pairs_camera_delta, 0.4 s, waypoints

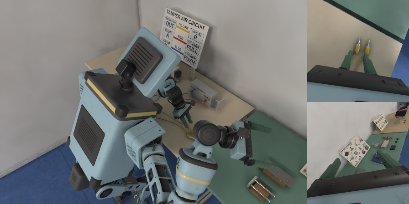R 363 142 702, 97 24 7, -16 82 -55, 110. L 203 125 1296, 44 82 37, -61 57 -55, 32. Base. Camera 1065, -4 -71 -70

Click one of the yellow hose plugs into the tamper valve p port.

R: position x=+0 y=+0 z=+0 | L: position x=+23 y=+41 z=+18 rotation rx=+0.0 ry=+0.1 rz=-0.1 | base forward=+0 left=+0 turn_left=+0.0
